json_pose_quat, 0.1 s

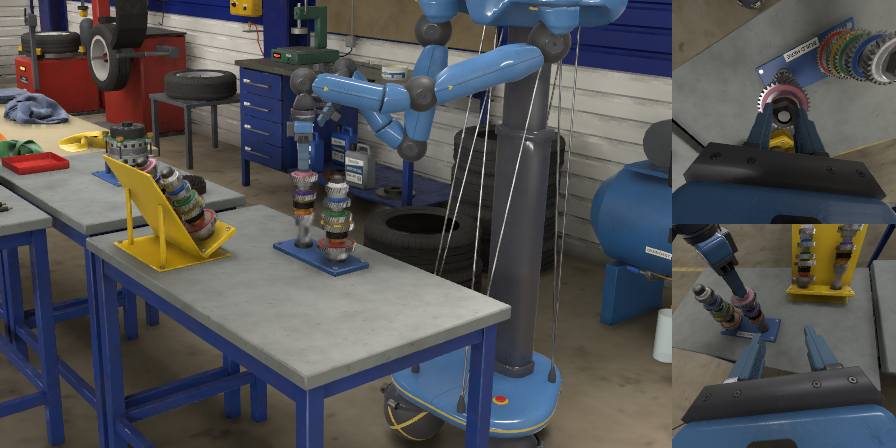R 428 -366 332, 77 24 -59, 30 -95 0, 55. L 599 -185 255, 0 0 -100, 61 79 0, 31. Base. Camera 2037 1686 815, -61 -73 -30, -77 64 1
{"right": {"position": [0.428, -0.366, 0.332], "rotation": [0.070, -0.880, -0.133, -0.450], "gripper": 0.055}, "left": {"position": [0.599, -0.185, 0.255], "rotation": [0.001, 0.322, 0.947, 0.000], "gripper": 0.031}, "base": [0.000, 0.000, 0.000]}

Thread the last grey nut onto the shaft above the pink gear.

{"left": {"rotation": [0.001, 0.534, 0.845, -0.001], "gripper": 0.000}}
